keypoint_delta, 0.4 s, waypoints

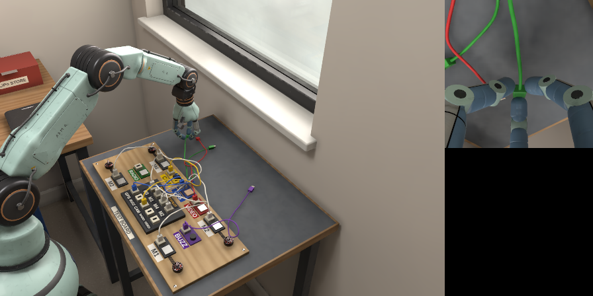R -123 888 1231, 1 100 8, -79 -4 61, 13, tips 0 -13 146, 13 8 146, -13 8 145. Base. Camera 934, 0 61 79, 100 0 0

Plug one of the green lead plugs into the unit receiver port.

R460442475491499499506502475t500507497i490491494m506496496
